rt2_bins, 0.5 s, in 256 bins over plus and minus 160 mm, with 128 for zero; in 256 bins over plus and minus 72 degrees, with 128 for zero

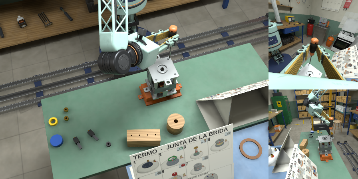R 776 -14 372, -46 79 -39, 86 52 4, 33. Base. Camera 1534 -377 1286, -52 14 -85, 30 95 -3

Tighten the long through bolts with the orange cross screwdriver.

0 124 125 124 128 128 132 254 128 128 128
